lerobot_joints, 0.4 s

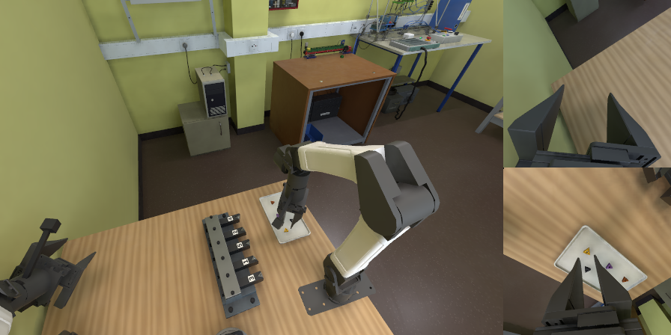R joints 9 -4 126 59 89 45, 260 -236 46, -1 1 -100, 59 81 0, 24. L joints -36 -47 154 38 59 112, 299 320 117, 70 -14 -70, -52 -77 -37, 75. Camera -81 -23 650, 70 -20 -69, -28 -96 0
{"right_j1.pos": 8.5, "right_j2.pos": -4.1, "right_j3.pos": 126.0, "right_j4.pos": 58.6, "right_j5.pos": 89.1, "right_j6.pos": 44.7, "right_grip.pos": 32, "left_j1.pos": -35.7, "left_j2.pos": -47.2, "left_j3.pos": 154.3, "left_j4.pos": 37.7, "left_j5.pos": 58.6, "left_j6.pos": 112.3, "left_grip.pos": 100}

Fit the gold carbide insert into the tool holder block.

{"right_j1.pos": 9.0, "right_j2.pos": -3.7, "right_j3.pos": 128.2, "right_j4.pos": 55.6, "right_j5.pos": 89.7, "right_j6.pos": 46.8, "right_grip.pos": 32, "left_j1.pos": -35.7, "left_j2.pos": -47.2, "left_j3.pos": 154.3, "left_j4.pos": 37.7, "left_j5.pos": 58.6, "left_j6.pos": 112.3, "left_grip.pos": 100}
